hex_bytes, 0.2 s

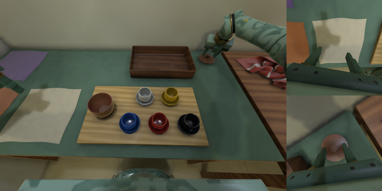R 384 396 555, 14 92 36, 94 0 -34, 48. L -456 294 233, 0 100 1, 96 0 -27, 73. Base. Head 0 56. Camera 437, 0 83 56, 100 0 0

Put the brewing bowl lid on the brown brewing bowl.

7ED7FE86080080080090B800800800800800800560800800800800800
